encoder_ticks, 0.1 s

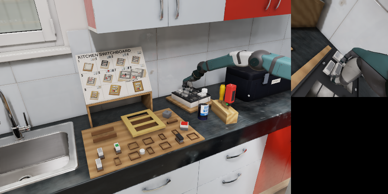R joints 80 74 39 29 3, 214 -779 86, 3 -1 -100, 14 -99 1, 26, tips 15 18 124, 15 73 125, 6 45 64. Torso joints 698. Base. Camera 953 291 652, -33 -85 -42, -92 38 -6
2959,2893,2492,2378,2077,26,15,18,124,15,73,125,6,45,64,698,0,0,2048

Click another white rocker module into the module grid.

2959,2894,2490,2378,2076,11,16,31,122,17,61,123,6,45,64,698,0,0,2048
